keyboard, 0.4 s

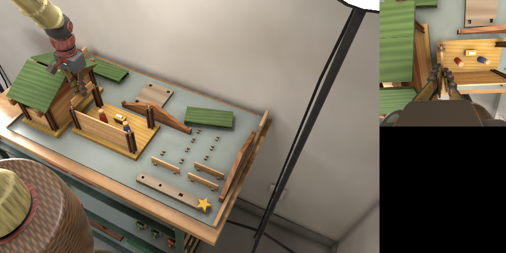R -398 854 870, 1 100 0, 89 -1 -45, 5. Base. Camera 1025, 0 77 63, 100 0 0

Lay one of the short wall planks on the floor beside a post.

> f7 w1 x5
